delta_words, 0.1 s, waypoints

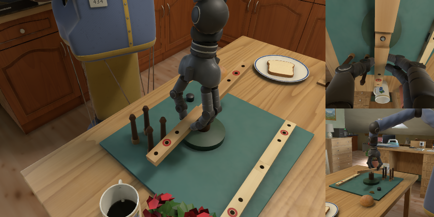R 65 452 487, -12 98 -16, 73 -2 -68, 26, tips 0 -23 176, 15 26 176, -15 26 178. Camera 577, -1 65 76, 100 2 0

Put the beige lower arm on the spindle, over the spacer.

R right 1 down 7 away 2 tipaway 0 close 15t500525489i500480493m500479492
